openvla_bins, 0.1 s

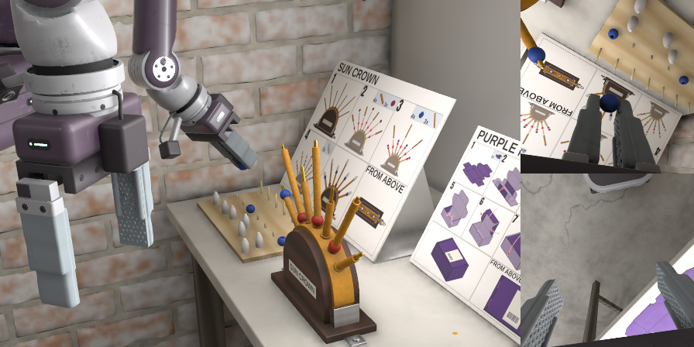R -125 66 557, 5 94 34, 38 -33 86, 94. L -27 -26 1200, 60 60 52, -62 -6 78, 17. Base. Camera 1317, -5 -94 -34

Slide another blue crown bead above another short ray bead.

128 128 128 128 128 128 255 133 124 111 126 138 129 34 128 128 128
